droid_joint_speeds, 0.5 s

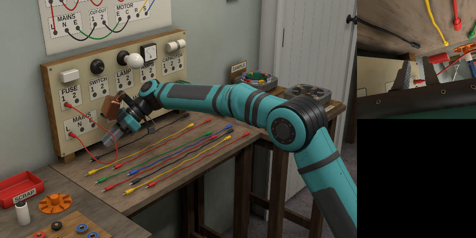R joints 25 33 69 55 67 -88, 1011 -258 61, 56 57 -60, -71 70 0, 25. Base. Camera 294 852 723, 34 -84 -41, -93 -37 -3

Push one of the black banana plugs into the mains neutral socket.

[-0.06, 0.06, 0.00, 0.02, -0.08, -0.01, 0.77, 0.000, 0.000, 0.000]
